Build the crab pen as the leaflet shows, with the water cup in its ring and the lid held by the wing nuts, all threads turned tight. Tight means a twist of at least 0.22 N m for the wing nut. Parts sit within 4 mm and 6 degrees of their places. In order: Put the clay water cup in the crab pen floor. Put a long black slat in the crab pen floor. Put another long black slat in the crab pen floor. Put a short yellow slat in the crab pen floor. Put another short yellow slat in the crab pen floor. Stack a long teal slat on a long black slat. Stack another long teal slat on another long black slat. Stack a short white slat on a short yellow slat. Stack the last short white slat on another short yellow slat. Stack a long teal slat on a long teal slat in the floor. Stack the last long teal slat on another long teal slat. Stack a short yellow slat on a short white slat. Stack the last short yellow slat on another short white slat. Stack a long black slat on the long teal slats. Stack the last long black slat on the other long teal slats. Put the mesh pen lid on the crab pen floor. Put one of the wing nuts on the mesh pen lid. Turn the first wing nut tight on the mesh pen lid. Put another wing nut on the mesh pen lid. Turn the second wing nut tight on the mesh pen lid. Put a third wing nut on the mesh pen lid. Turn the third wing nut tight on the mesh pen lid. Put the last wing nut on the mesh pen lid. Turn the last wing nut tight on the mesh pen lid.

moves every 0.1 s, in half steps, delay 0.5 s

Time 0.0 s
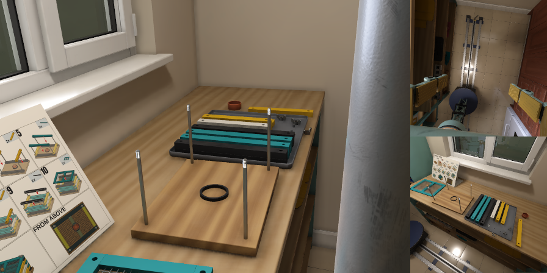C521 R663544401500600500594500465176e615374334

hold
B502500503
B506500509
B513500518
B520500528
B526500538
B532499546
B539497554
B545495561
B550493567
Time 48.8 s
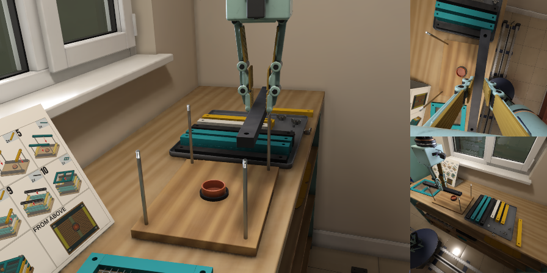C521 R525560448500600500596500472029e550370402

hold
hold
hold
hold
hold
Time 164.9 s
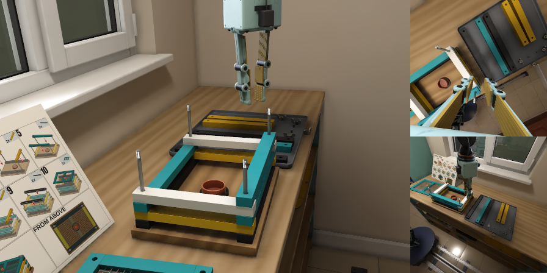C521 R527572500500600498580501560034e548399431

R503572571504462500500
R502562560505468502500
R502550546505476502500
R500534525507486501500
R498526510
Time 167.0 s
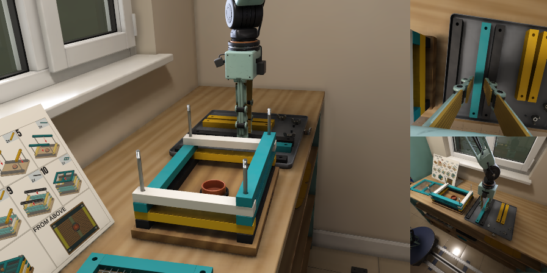C521 R523606533500600500534500594034e544433457

hold
R500502500
hold
hold
R500500500500500500478
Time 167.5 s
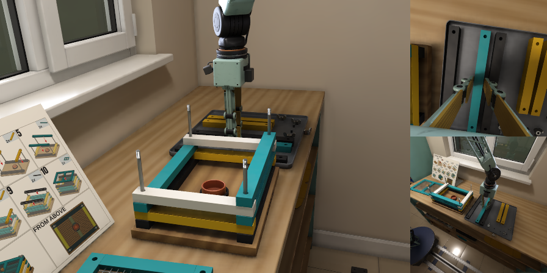C521 R517612535500600500534500594034e539440460

hold
hold
hold
hold
hold
hold
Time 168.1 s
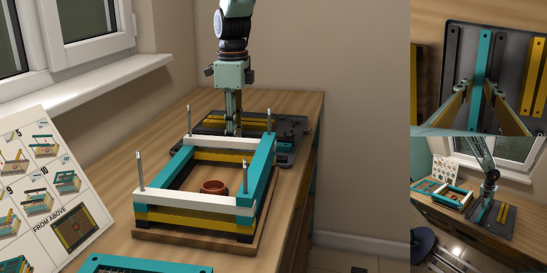C521 R517613535500600500534500594033e539440460

hold
R500484500
R499466498
R496434493500490500500
R493412486499480498500
R487398475499472498500
R484400470497464499500
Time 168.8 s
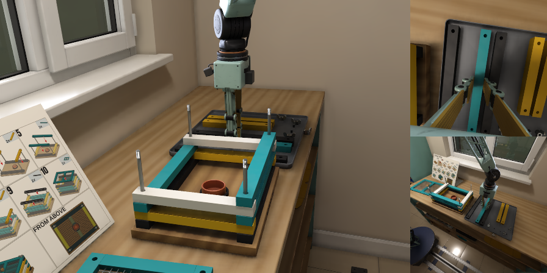C521 R517612535500600500534500594029e539440459

R480404467497460499500
R480404466497460499500
R479408464497462499500
R478412462497462499500
R475422457496460500500
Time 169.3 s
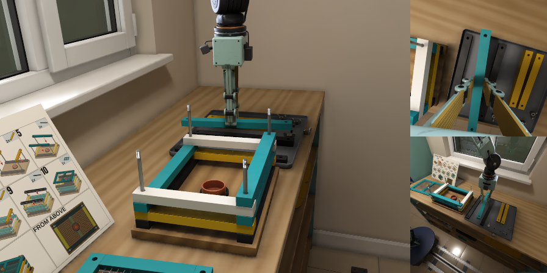C521 R514590530500600501515499599029e540423449

R472430451496460500500
R468442444497460499500
R464454436497460499500
R457474423497460499500
R453490416497462499500
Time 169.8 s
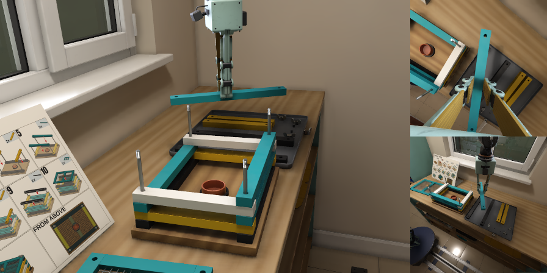C521 R509569522500600502482498598029e540409437

R450500411497462499500
R450500409497460499500
R448498410496460500500
R450498409496460500500
R450500409496460502500
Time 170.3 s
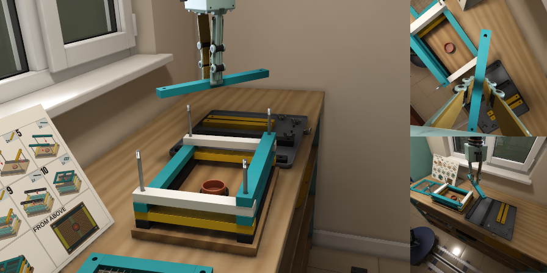C521 R500557505500600501448499585029e537396423

R450500409496462502500
R450500411496462500500
R453500416496464500500
R461506430496470502500
R470514448496478502500
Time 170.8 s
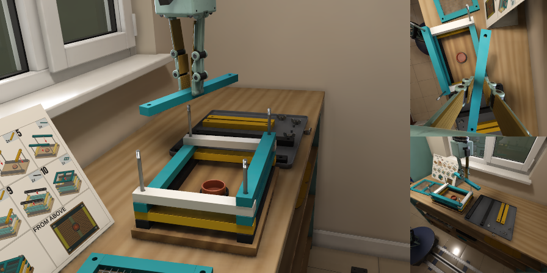C521 R487557481501600501420500561029e529389410

R482524471496488502500
R493530490
R500526500498498501500
R501514502
R500504500
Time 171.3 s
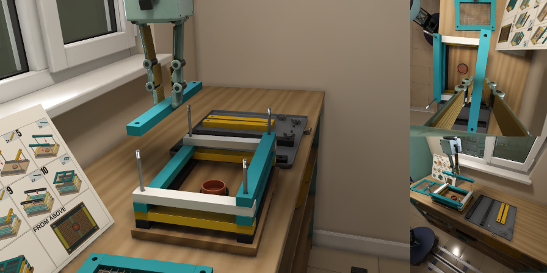C521 R475558460501600501406500533029e522384398

R500502500
hold
hold
hold
hold
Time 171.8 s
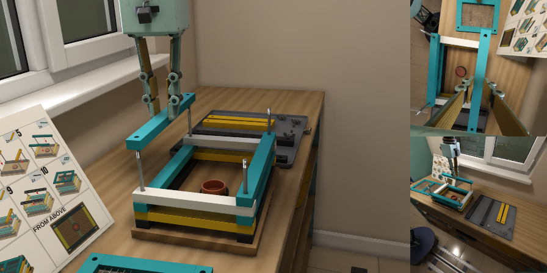C521 R474564457500600500404500529029e519387400

hold
R500502500
R498506501
R498510501
R498510501
R500510500
R503510501500500504500
R505512502499500507500
R505512502498500508500
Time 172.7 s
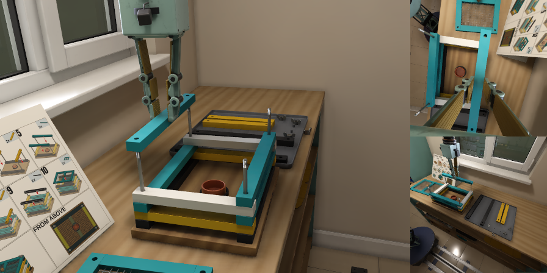C521 R473565457500600500404500529029e518387400

R503510501496500505500
R498510501
R498508501
R497508499502500499500
R499506498504500498500
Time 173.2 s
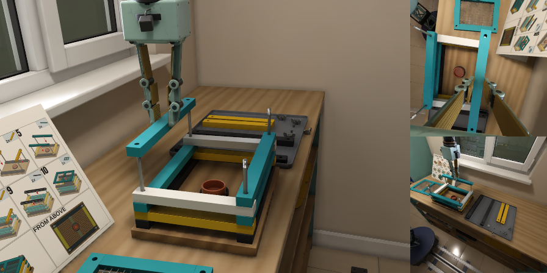C521 R474568458498600500404498529029e518388402

R499508498503500496500
R497508499503500494500
R497504499503500494500
hold
hold
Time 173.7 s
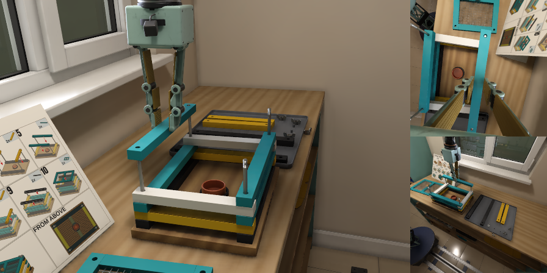C521 R474570458496600498404497529029e518390404

hold
R500510500498500501500
R500524500
R500548500
R500562500
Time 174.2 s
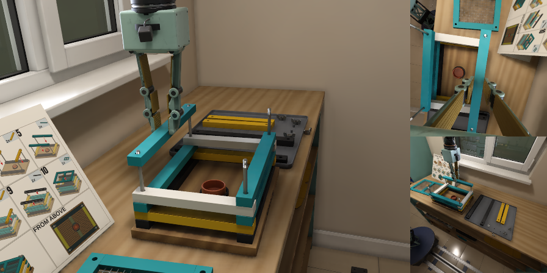C521 R473572457500600501404500529029e515391403

R500560500
R500546500
R500524500
R500512500
R500506500
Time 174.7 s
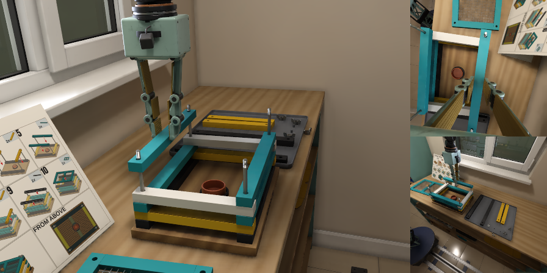C521 R473577457500600500404500529029e513394407

R500502500500500500510
R500502500500500500509
R500500500
hold
hold
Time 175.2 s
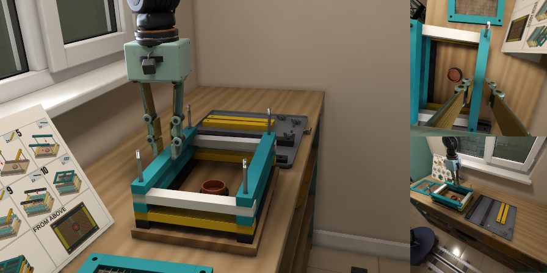C521 R473588457500600500404500529029e509400412

hold
hold
hold
R500486500
R502470504502502499496
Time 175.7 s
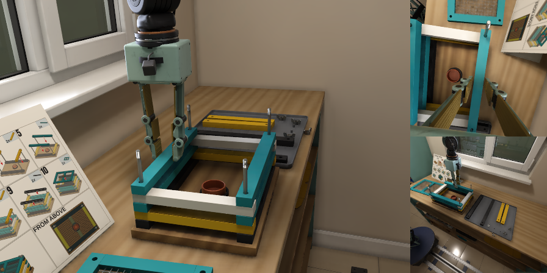C521 R473588457500600500404500529038e509400412

R509450522502510499500
R518442543500518500500
R527436565497526499500
R533434575497532499500
R534438586500536500500
R537444591502538499500
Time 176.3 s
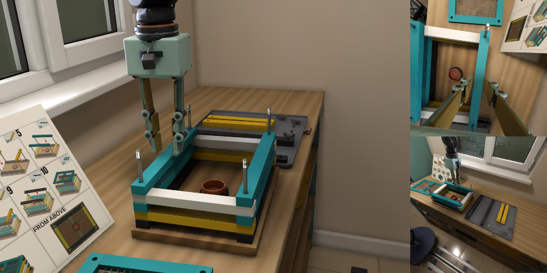C521 R474584458500600501405500530038e510398410

R540458597502538499500
R540474601501538497500
R544490604501536497500
R545498605502536499500
R545508605503536501500
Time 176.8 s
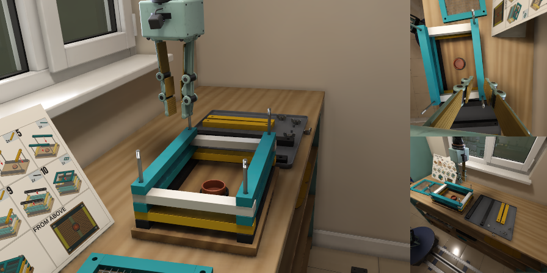C521 R482565479500600500418500558034e524393412

R542516605504536500500
R541530603504536498500
R541540598504536498500
R539552595504536498500
R537560591504536500500
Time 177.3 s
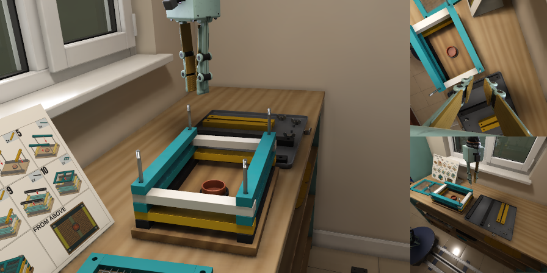C521 R492562503500600498439501579034e530398423

R536564590506536499500
R539566590506536499500
R536564590504534500500
R536566590504534500500
R536566590504536500500
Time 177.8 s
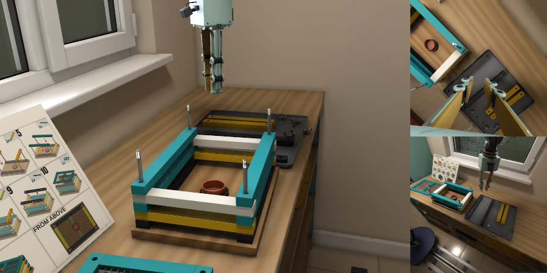C521 R503570529500600498468502595034e535414440

R535566588506536499500
R535566588506534499500
R532562582506532499500
R527552567505526502500
R517544550505520502500
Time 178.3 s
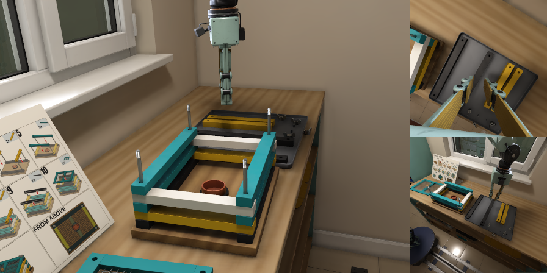C521 R513586553500600497500503600034e540436457

R510530527
R501522511506504499500
R498514501
hold
hold
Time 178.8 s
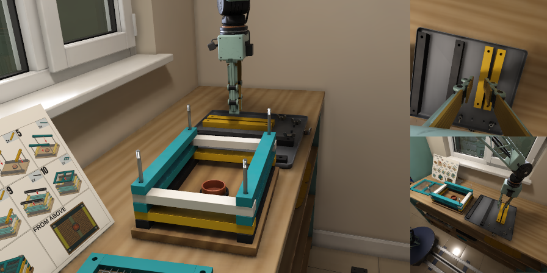C521 R521601573500600497528503596034e545462471

hold
hold
hold
hold
R501510502500500500478
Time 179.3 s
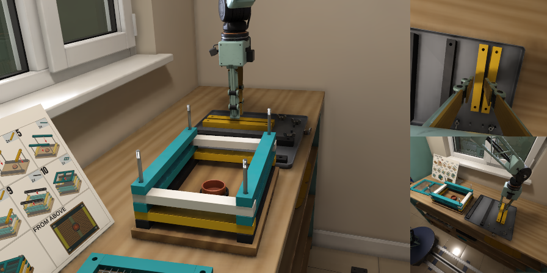C521 R522605575500600500531500595034e545467473

R501520502
R501528502
R500524500
R500518500
R500510500
R500506500
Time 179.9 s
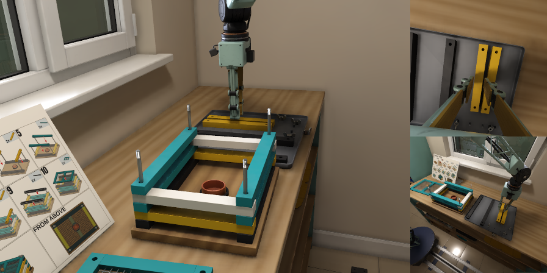C521 R522606575500600500531500595029e545467473

R499504498
R499506494
R497506490
hold
R498504496
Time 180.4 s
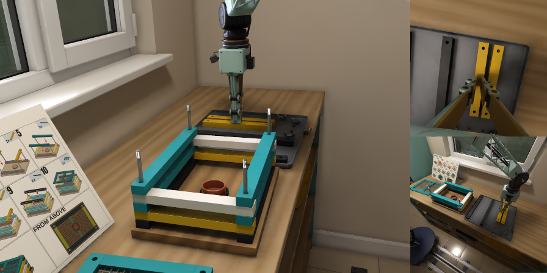C521 R522611575500600500531500595012e545471474

R499496498
R499486498498500501523
R500474500
R501472502
R500480500
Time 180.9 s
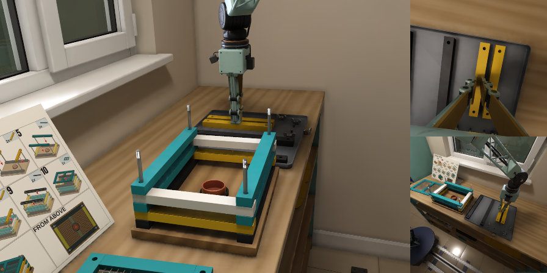C521 R522611574500600500531499595012e545469473

R500490500
R500496500
R500498500
hold
hold
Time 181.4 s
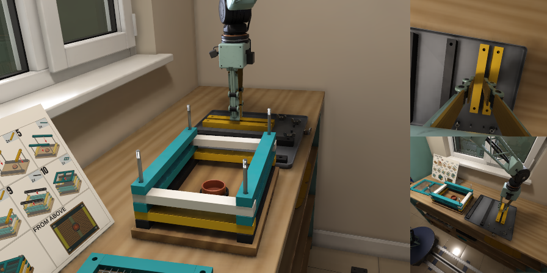C521 R521606574500600500531500595035e545466472

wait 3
R500508500500502500500
R501518502
R501528502500502500500
R503530501500502500500
R502526499
R500520500
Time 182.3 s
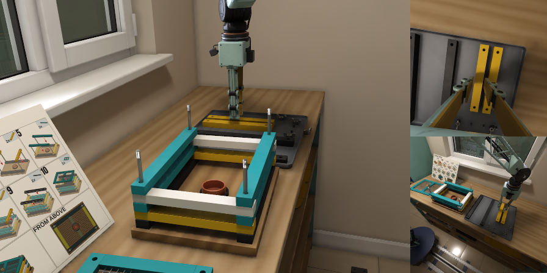C521 R521605574500600500532500595035e545466472

R498510501
R498506501
hold
R500500500502500499477
hold
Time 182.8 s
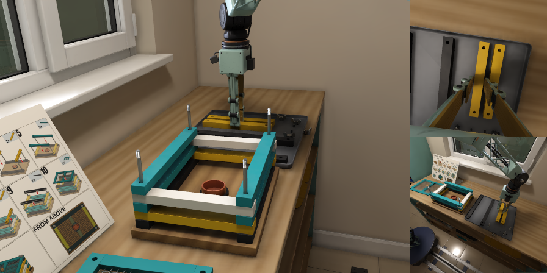C521 R522612574500600499533501594035e545470474

hold
hold
hold
hold
hold
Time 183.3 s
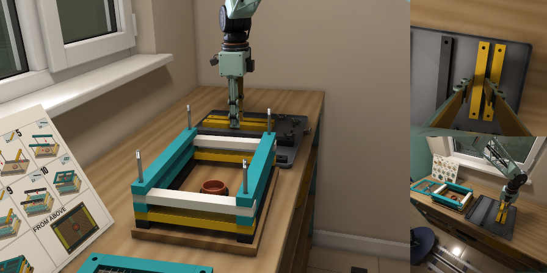C521 R522613574500600500533500594035e545471474

hold
R500486500
R501468497
R498440483
R493424465
R488416443
R484418427
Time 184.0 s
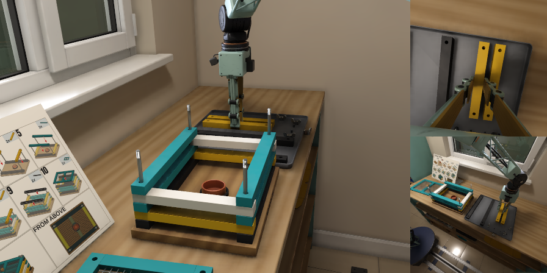C521 R522613574500600500533500594029e545471474

R482420419
R481420417
R482420419493498499500
R483420421
R482422419
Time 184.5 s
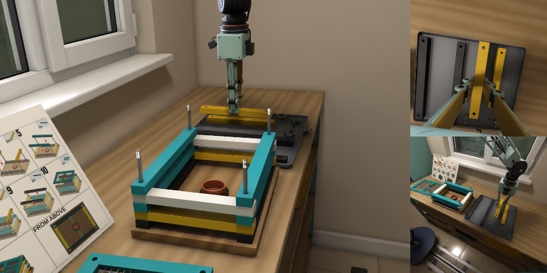C521 R520596566500600502533498594029e545453467

R481422417
R480426415
R480430411
R480440407496498500500
R478446403
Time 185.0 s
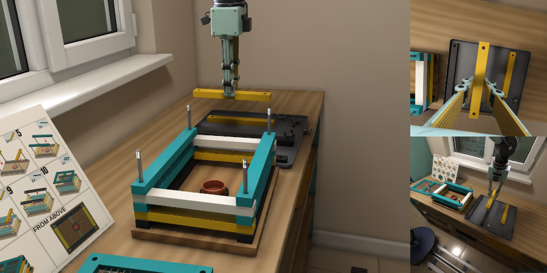C521 R515573542500600502532498595029e543420448

R478456399
R475466393
R476480391495498498500
R475488389
R475496389
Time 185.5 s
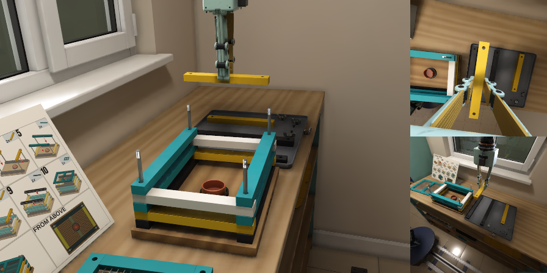C521 R511557521500600503532498595029e542402432

R475500389
R475506389
R475506389
R475508389494498501500
R475508389
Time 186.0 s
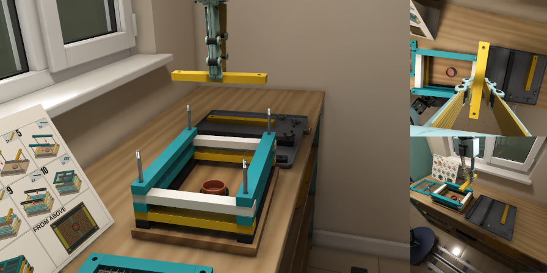C521 R504551492500600502531498595029e540387413

R476510391
R475512389496498500500
R475512389
R475514389
R474514391
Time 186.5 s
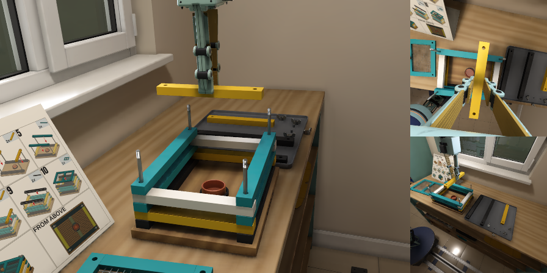C521 R498552460500600502530498595029e536376394

R475514398
R480518415
R487524437
R491530466
R496532488
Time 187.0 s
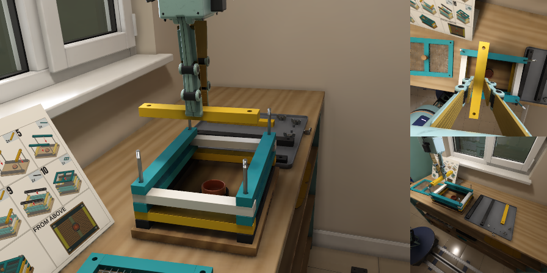C521 R492555433500600502529498596029e533372383

R497526499
R498516501
hold
R500502500
hold
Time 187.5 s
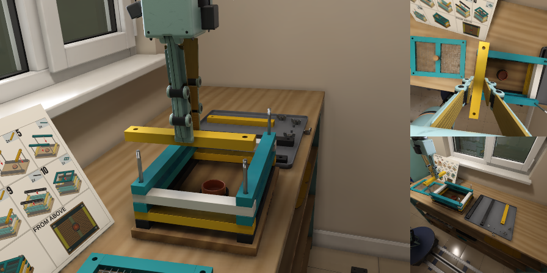C521 R488561417500600501529499596029e527371376

hold
hold
hold
hold
R500502500
